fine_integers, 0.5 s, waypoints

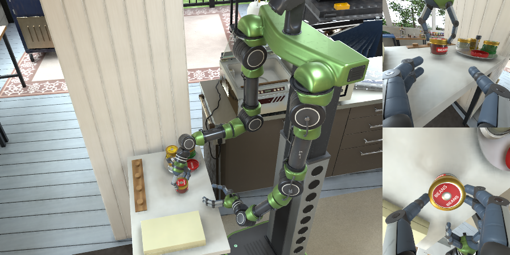R 455 -183 940, 0 -1 -100, -82 -58 1, 63, tips 0 -40 145, 12 41 146, -12 40 147. L 331 -93 898, 68 -74 -1, -74 -68 -2, 88, tips 0 53 145, 12 -52 147, -12 -52 147. Base. Camera 764 1059 2336, -23 -74 -63, -94 33 -5
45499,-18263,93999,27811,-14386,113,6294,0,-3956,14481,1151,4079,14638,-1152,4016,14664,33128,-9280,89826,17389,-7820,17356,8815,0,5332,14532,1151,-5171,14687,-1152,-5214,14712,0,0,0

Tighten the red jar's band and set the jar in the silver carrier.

40526,-14691,94009,31210,-3351,90,4853,0,-812,13703,1152,1379,14141,-1151,1322,14164,33167,-9283,89835,17405,-7739,17386,8835,0,5325,14538,1151,-5191,14722,-1152,-5286,14742,2,-9,-1
